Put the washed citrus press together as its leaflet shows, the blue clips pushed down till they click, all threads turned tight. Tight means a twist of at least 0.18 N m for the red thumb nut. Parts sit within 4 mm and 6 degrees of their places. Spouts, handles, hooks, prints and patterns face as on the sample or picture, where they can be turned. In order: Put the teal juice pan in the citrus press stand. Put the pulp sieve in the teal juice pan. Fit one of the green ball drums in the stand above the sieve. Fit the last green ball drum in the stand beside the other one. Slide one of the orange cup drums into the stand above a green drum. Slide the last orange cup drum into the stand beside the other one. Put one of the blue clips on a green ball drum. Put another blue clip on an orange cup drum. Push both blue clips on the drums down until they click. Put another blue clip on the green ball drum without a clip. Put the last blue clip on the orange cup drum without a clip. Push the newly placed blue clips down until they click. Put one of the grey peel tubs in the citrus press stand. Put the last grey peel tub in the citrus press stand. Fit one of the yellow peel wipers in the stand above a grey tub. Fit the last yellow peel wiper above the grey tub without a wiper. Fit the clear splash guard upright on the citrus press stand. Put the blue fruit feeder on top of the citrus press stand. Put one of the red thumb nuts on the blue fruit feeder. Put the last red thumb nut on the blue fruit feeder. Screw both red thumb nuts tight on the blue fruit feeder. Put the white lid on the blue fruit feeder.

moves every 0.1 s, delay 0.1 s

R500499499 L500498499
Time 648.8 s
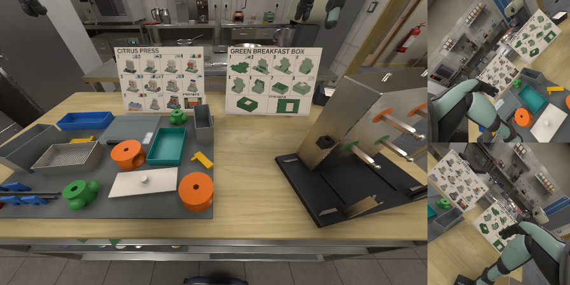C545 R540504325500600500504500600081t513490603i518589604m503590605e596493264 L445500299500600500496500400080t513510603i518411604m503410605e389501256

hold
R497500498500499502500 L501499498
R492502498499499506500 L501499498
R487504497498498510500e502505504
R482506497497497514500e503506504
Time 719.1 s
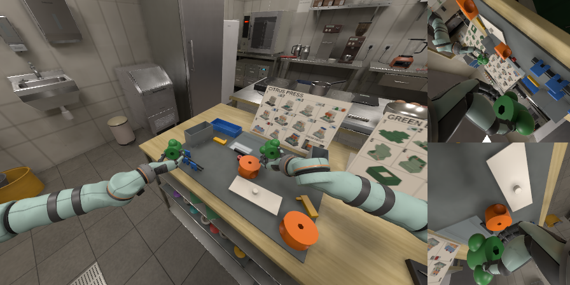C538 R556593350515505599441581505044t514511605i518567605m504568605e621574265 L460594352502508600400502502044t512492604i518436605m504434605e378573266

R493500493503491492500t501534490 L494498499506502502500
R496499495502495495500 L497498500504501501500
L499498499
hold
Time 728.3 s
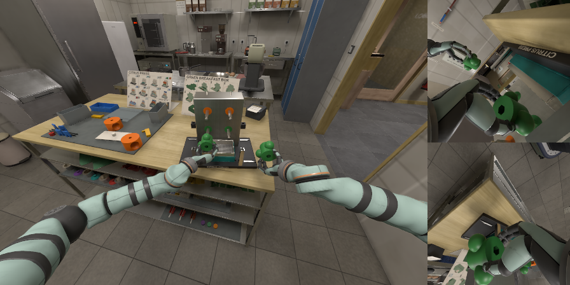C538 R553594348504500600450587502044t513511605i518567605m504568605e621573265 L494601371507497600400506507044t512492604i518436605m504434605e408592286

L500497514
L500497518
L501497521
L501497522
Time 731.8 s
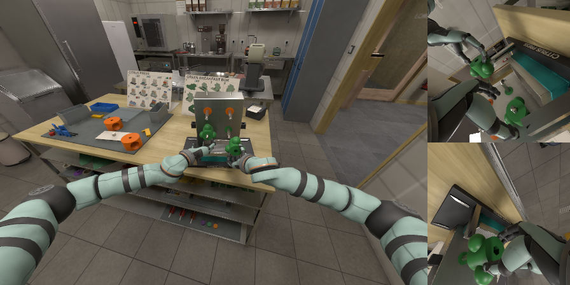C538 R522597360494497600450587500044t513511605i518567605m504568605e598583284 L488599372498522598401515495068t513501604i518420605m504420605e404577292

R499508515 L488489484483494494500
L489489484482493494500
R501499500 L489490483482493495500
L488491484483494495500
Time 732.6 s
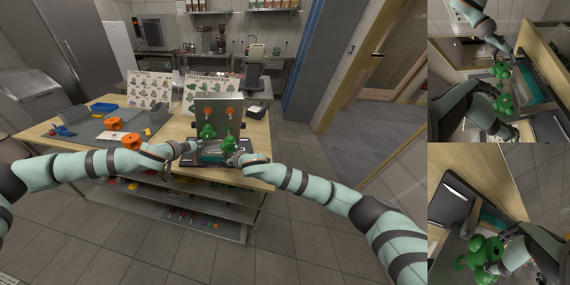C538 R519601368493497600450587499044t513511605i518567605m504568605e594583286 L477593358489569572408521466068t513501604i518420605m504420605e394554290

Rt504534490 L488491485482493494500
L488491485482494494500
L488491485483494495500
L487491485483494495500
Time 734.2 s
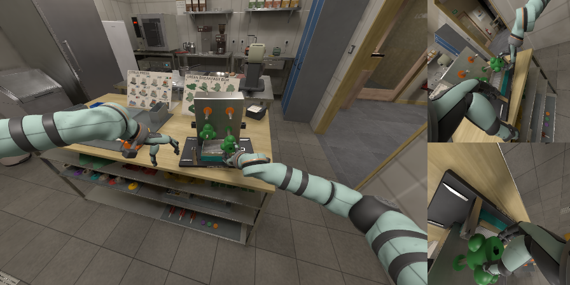C538 R519601368493497600450587499044t514511605i518567605m504568605e594583286 L460585338500600500427500432068t513501604i518420605m504420605e384534278

hold
hold
hold
L501499499
L502499499
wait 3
R501497503501499499500t502534490
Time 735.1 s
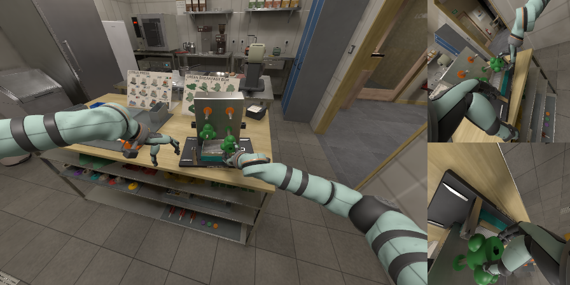C538 R519601368493497600450587499044t514511605i518567605m504568605e594583286 L461585338500600500427500432068t513501604i518420605m504420605e384534278

R501497506501499498500
R500497508
R500497509
R501498509
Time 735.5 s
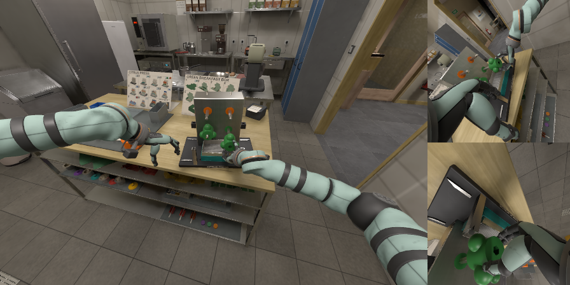C538 R519601371492496600451587499044t513511605i518567605m504568605e593582288 L461585338500600500427500432068t513501604i518420605m504420605e384534278

R501498511
R501498515
R502498518
R502498519
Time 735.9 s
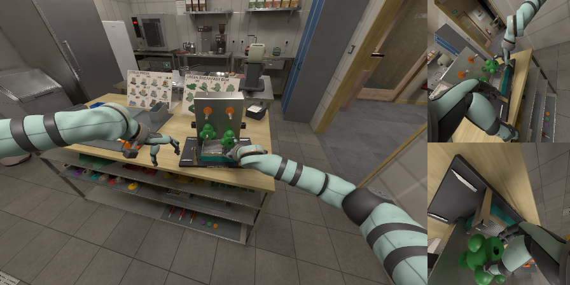C538 R519601377492496600451587499044t513511605i518567605m503568605e591580290 L461585338500600500427500432068t513501604i518420605m504420605e384534278

R501498519
R501498518
R502498517
R501498513
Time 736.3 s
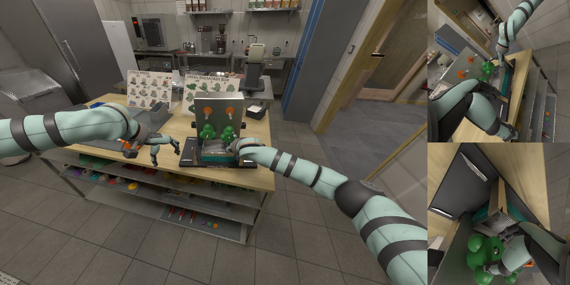C538 R520601386492496600451587499044t513511605i518567605m503568605e586577293 L461585338500600500427500432068t513501604i518420605m504420605e385534278

R501498508
R501498503
hold
hold
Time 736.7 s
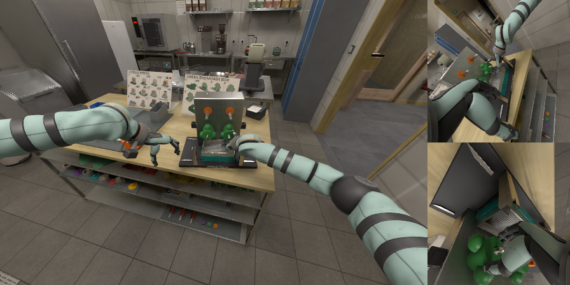C538 R520601390492496600451587499044t513511605i518567605m503568605e584575295 L461585338500600500427500432068t513501604i518420605m504420605e385534278

R501498499
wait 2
Rt501518497i499486498m500496500
Rt499500500i500499500m500499500
Rt500499500i500501500m500501500
Rt500499500i500501500m500502500
Rt500499500i500502500m500502500
Rt500498500i500502500m500503500
Rt500491500i500508500m500508500
Rt500489499i500512499m500511500
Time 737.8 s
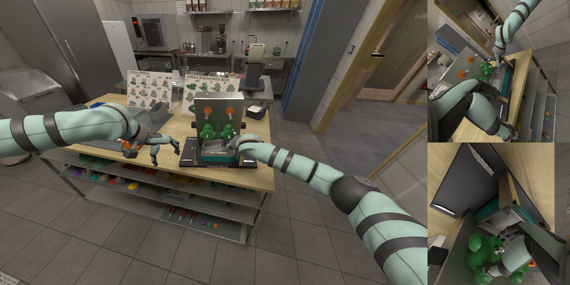C538 R520601390492496600451587499051t513508605i518571606m503571605e584575295 L461585338500600500427500432068t513501604i518420605m504420605e385534278

Rt500492500i500508500m500508500
Rt500497500i500502500m500502500
R500499493
R500499483
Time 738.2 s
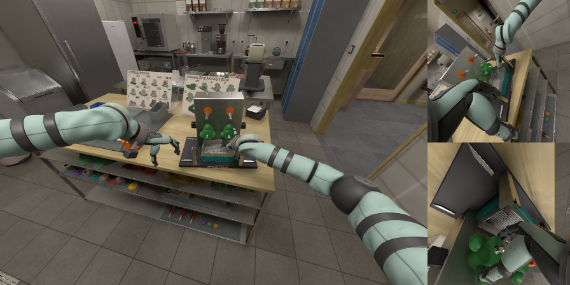C538 R520601390492496600451587499070t512498605i518581605m503581605e584575295 L461585338500600500427500432068t513501604i518420605m504420605e384534278

R501498475500500501500
R503497469498502502500
R505495470496505505500
R508493477494509509500
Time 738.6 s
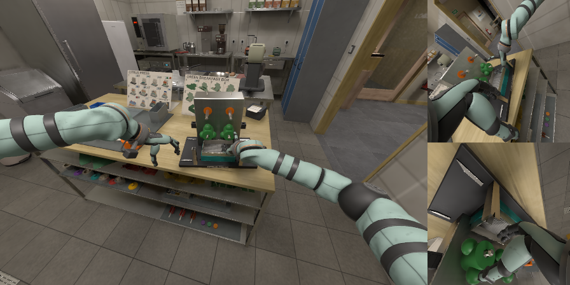C538 R520601380493497600450587499069t512499605i518580606m503580605e589578291 L461585338500600500427500432068t513501604i518420605m504420605e384534278

R510492482492511511500
R511491483491511511500
R511491482491512511500e505506495
R511492482491512511500e504506495
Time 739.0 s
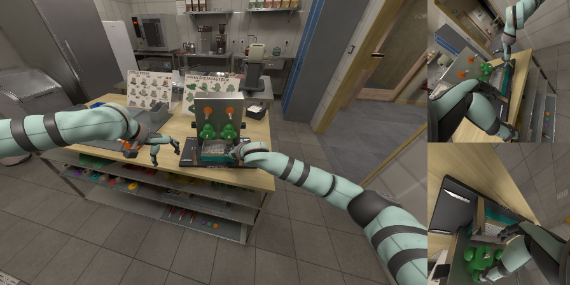C538 R524598371507509599437578498069t512499605i518580606m503580605e594580288 L461585338500600500427500432068t513501604i518420605m504420605e385534278

R511491483491511511500
R512490483491511511500
R512491483491512511500
R511492483491512511500
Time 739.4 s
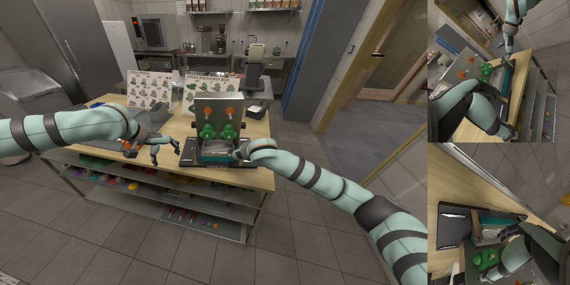C538 R530595364522525594425566500069t512499605i518580606m503580605e596582286 L461585338500600500427500432068t513501604i518420605m504420605e384534278

R511492483491512511500
R512491483492512511500
R512491483492511511500
R512491483491511511500
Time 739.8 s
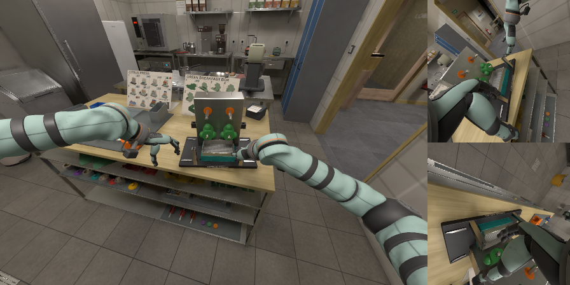C538 R535593356532542585415552507069t512499605i518580606m503580605e599581284 L461585338500600500427500432068t513501604i518420605m504420605e385534278

R512491484491511511500
R511491484491511511500
R512491483491512511500
R512491483491512511500
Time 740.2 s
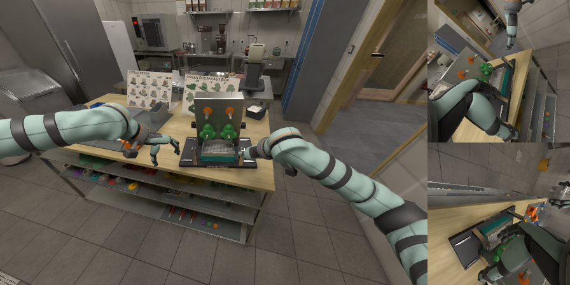C538 R540590349537558572409539515069t512499605i518580606m503580605e604579282 L461585338500600500427500432068t513501604i518420605m504420605e384534279

R512492484491511511500
R513492484491511511500
R513492484491512511500
R512492483491511511500
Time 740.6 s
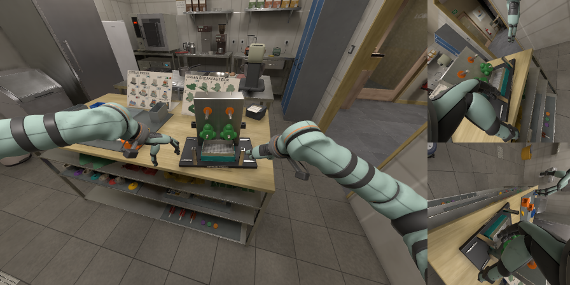C538 R545587341537573557407526527069t512499605i518580606m503580605e609575279 L461585338500600500427500432068t513501604i518420605m504420605e384534279

R511492486492510509500e510495492
R509494489494508507500
R505496493496504504500
hold
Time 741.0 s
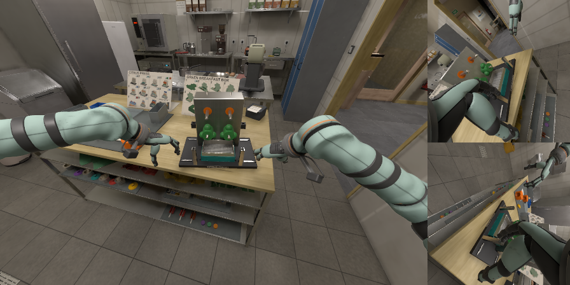C538 R550585335533584542409516539069t512499605i518580606m503580605e614573275 L461585338500600500427500432068t513501604i518420605m504420605e384534279

R500498499
R500498499500500500500
hold
B501503499
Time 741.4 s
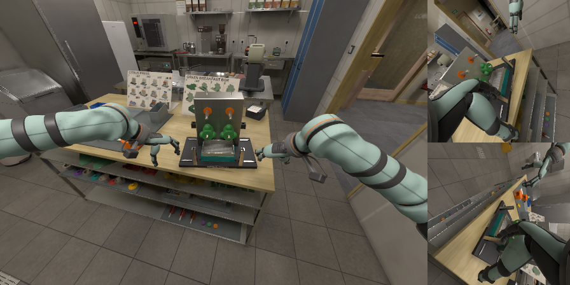C538 R550585334533585541410516540069t512499605i518580606m503580605e615572275 L461585338500600500427500432068t513501604i518420605m504420605e384534279

B505510498
B510520496
B515530494
B519539491
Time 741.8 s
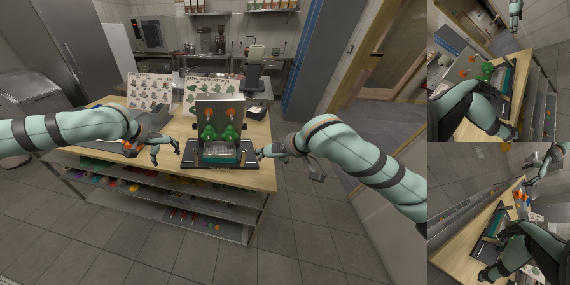C538 R550585335532586541409515540069t512499605i518580606m503580605e614572276 L460585339500600500427500432068t513501604i518420605m504420605e384535279

B523547490
B526552489
B528556488
B528557487
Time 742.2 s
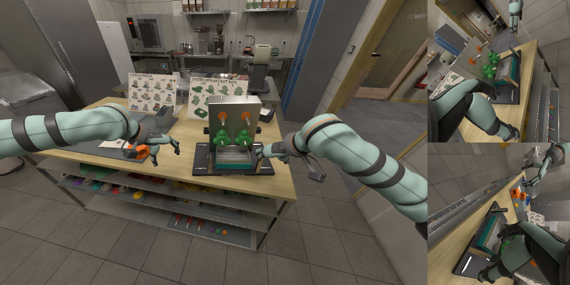C538 R550585334533585541409516539069t512499605i518580606m503580605e614572275 L461585338500600500427500432068t513501604i518420605m504420605e384534279

B528557488
B527555489
B525550489
R501499498 B522544490
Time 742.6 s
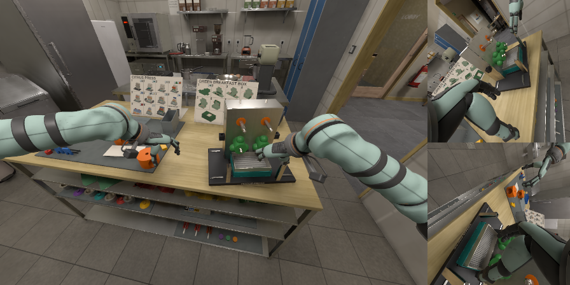C538 R551585334533585540410516539069t512499605i518580606m503580605e616572275 L461585338501600500427500432068t513501604i518420605m504420605e385534278

B518536492
B514527494
B509517497
B503508499
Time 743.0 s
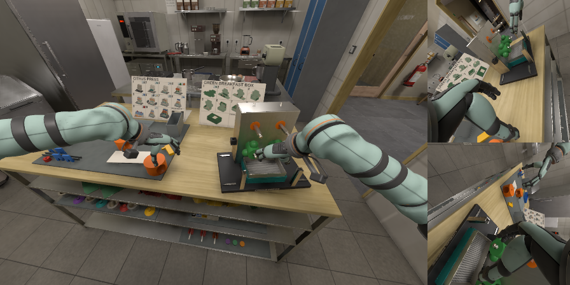C538 R551585334533585540410516539069t512499605i518580606m503580605e617572273 L461585338501600500427500432068t513501604i518420605m504420605e387534277

B502507498
B505514497
B510526495
B514537493
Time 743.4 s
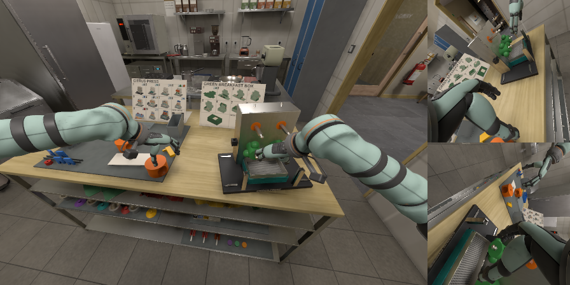C538 R550585335532585541409515540069t512499605i518580606m503580605e613572276 L460584338500600501427500432068t513501604i518420605m504420605e383534279

B517545491
B520552489
B522557488
B523559488
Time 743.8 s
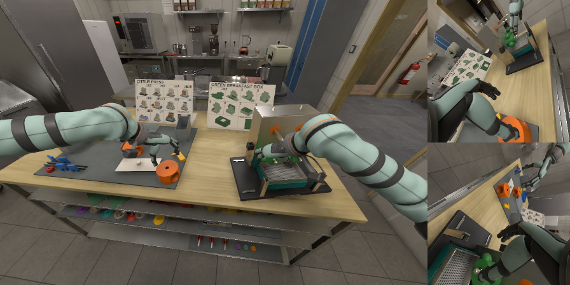C538 R550585334533585541410516539069t512499605i518580606m503580605e617572275 L460585338500600500427500432068t513501604i518420605m504420605e387535277

B523559488
B522558488
B521555489
B519549490
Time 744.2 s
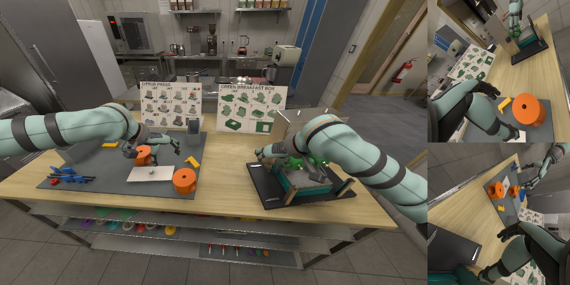C538 R550585334533585540410516539069t512499605i518580606m503580605e618572274 L461585338500600500427500432068t513501604i518420605m504420605e388534277

B516541492
B512533493
L505497498 B508523495
B504511498
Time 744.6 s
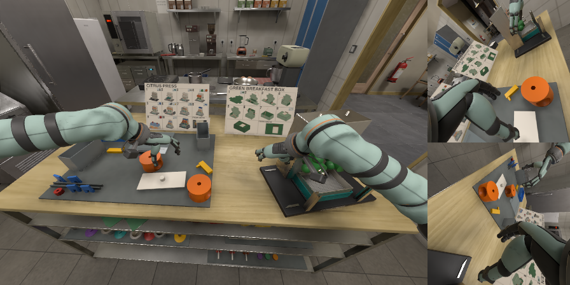C538 R551585334533585540410516539069t512499605i518580606m503580605e617572274 L461585338501600500427500432068t513501604i518420605m504420605e387534277

hold
hold
hold
hold
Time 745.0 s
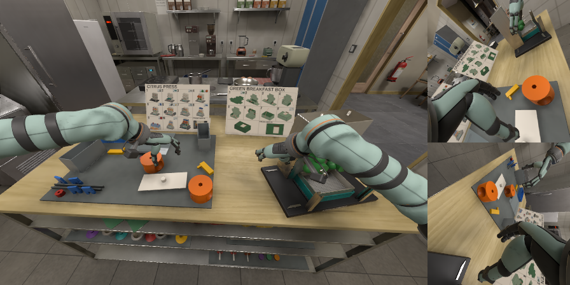C538 R550585334532585541409516540069t512499605i518580606m503580605e614572275 L461585338500600500426500432068t513501604i518420605m504420605e384534279

L497500500
hold
hold
hold
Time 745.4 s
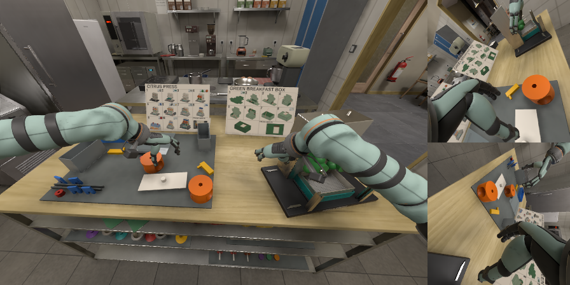C538 R550585334533585540410516539069t512499605i518580606m503580605e615572275 L461585338500600500427500432068t513501604i518420605m504420605e385534279

R499499499 L500498499t500498500m500501500
R488501500498501502500t500505500i500495500m500495500 L496501505500501500500t500494500i500504500m500505500
R475503501496503504500t500509500i500491500 L491503512500502500500t500494500
R462505502494504505500t500504500i500496500m500495500 L484506520500504501500t500494500i500504500m500505500
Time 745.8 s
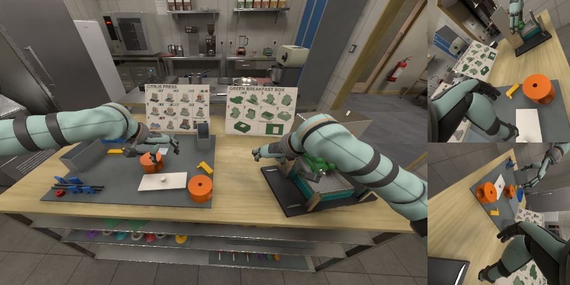C538 R546586335531587538410515540064t513501605i518577606m503577605e613572277 L459586340500600500426500433062t513498604i518422605m504423605e384535279

R452506503492505507500t500504500i500496500m500495500 L479508527499506501500t500495500i500504500m500505500
R448507503491505508500t500500499i500500499m500499500e461506527 L478510530499506501500i500504500
R447507503491505508500t500509500i500494500m500498500e458508524 L477509530500506501500t500499500i500499500m499500500
R448507503491505508500t500501500i500498500m500498500e458507520 L477509530500506502500t500492500i500504500m500502500
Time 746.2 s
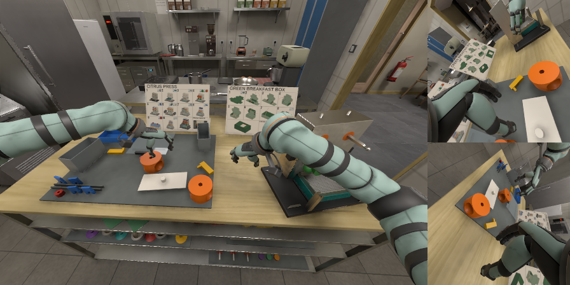C538 R526590336525594525412511546054t513506604i518572605m503573605e600573287 L451590352499600498420498440052t513493604i518427605m504429605e386539282

R448507502492505508500t500507500i500495500m500497500e458507516 L478509531500506502500t500499500i500502500m500501500
R449508502492505508500t500499500i500501500m500498500 L478510531500505502500t500494500i500504500m500503500
R449509503492505508500 L479512529500505502500t500503500i500501500m500501500
R450511503492505509500t500497500 L482517526501505501500m500499500
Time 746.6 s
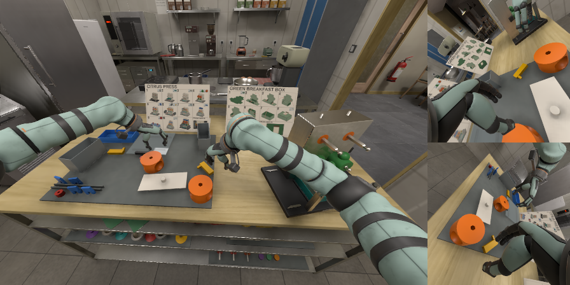C538 R502594337516598510415508551047t513510605i518569605m503571605e581575295 L440595366497600497415496447045t513488604i518430605m503430605e392546289

R453514502492505508500 L485522521501504501500m500499500
R463524502494504506500 L490527514500503502500
R475532501496503505500 L495529507
R488532499 L499523502
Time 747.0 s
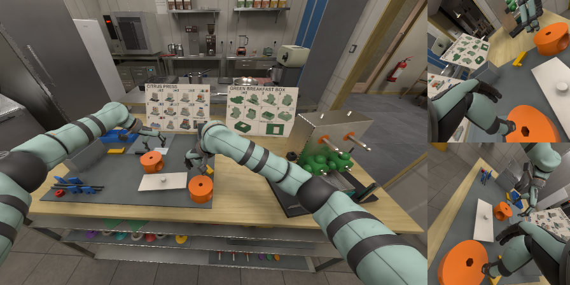C538 R483603338507600498418507556050t513508605i518570605m503571605e565578297 L434606375496600497412495452049t513492604i518430605m503429605e402554295

R497526499 L501515499
R500513499 L502507498
R501503499
R501499499500500501500
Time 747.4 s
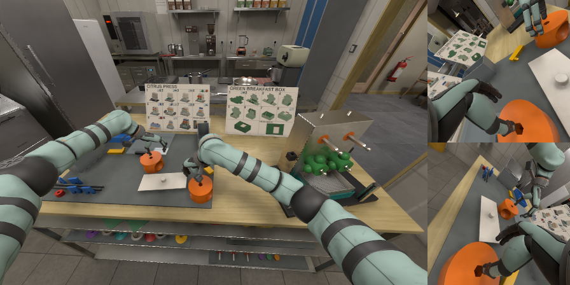C538 R481613338505600497418506557050t513508605i518570605m503571605e562584295 L434613375495600497412494452049t513492604i518430605m503429605e403558296

hold
R502499499
hold
hold
